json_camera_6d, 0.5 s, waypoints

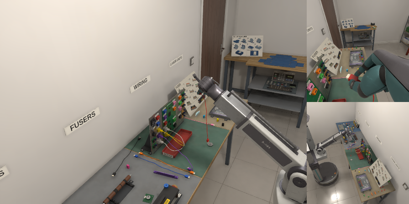R 300 -57 1498, -33 44 83, 81 -33 49, 0, tips 20 36 122, 16 62 122, 7 33 70, -8 29 64, -17 31 57. Base. Camera 1964, -6 -88 -47
{"arm": {"position": [0.300, -0.057, 1.498], "rotation": [-0.491, -0.835, 0.247, 0.806, -0.328, 0.493], "gripper": 0.000, "thumb": [0.020, 0.036, 0.122], "index": [0.016, 0.062, 0.122], "middle": [0.007, 0.033, 0.070], "ring": [-0.008, 0.029, 0.064], "little": [-0.017, 0.031, 0.057]}, "base": [0.000, 0.000, 0.000]}

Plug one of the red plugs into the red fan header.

{"arm": {"position": [0.290, -0.015, 1.476], "rotation": [-0.394, -0.867, 0.305, 0.887, -0.271, 0.374], "gripper": 0.000, "thumb": [0.019, 0.049, 0.117], "index": [0.017, 0.048, 0.118], "middle": [0.007, 0.033, 0.070], "ring": [-0.009, 0.029, 0.063], "little": [-0.016, 0.031, 0.057]}, "base": [0.000, 0.000, 0.000]}
